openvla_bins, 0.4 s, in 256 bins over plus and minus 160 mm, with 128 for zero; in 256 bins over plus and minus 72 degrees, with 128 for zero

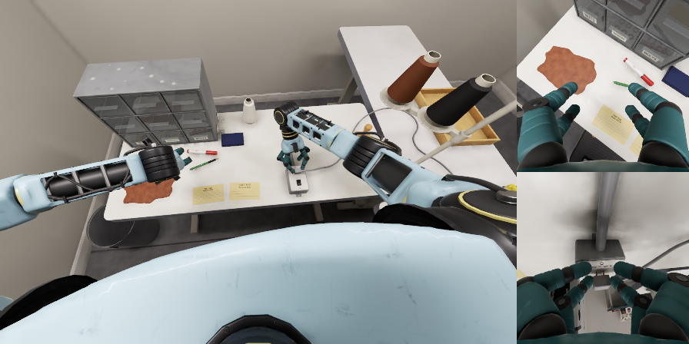R 154 -25 739, 26 79 55, 96 -29 -4, 24, tips 19 -20 109, 19 20 109, -19 18 133, -19 -21 134. L -286 -20 592, -35 -2 94, 76 -59 28, 68, tips 18 42 131, 19 -42 131, -19 -42 131, -19 42 131. Base. Head -12 65. Camera 715, 0 -43 -90

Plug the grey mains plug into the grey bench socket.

128 130 132 128 128 128 54 128 128 128 128 128 128 128 128 128 128 128 128 128 128 128 128 128 128 155 128 128 128 128 128 128 128 128 128 128 128 128 128 128 128 128 128
